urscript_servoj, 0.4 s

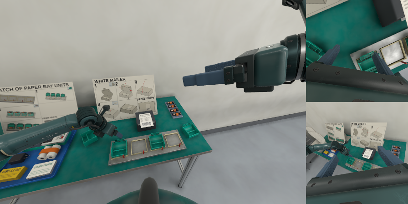R joints 71 55 -18 142 -92 81 40, 349 -125 456, 64 65 -42, 70 -71 -5, 110. L joints 59 56 -73 113 -120 70 31, 474 206 79, 33 -16 -93, -44 -90 0, 92. Torso joints 403. Base. Camera 117 -3 546, 81 -2 -59, -3 -100 0
servoj([1.2385, 0.9559, -0.3086, 2.4799, -1.6007, 1.4122, 0.6963]) # right
rq_move(0) # right
servoj([1.0320, 0.9696, -1.2663, 1.9717, -2.0955, 1.2192, 0.5457]) # left
rq_move(42) # left
set_torso([0.403])
set_base([0.000, 0.000, 0.0000])

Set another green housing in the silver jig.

servoj([1.2394, 0.9556, -0.3099, 2.4796, -1.6016, 1.4132, 0.6968]) # right
servoj([0.9362, 1.2430, -1.2143, 1.8570, -1.7508, 0.8642, -0.1370]) # left
set_base([0.000, 0.000, 0.0001])
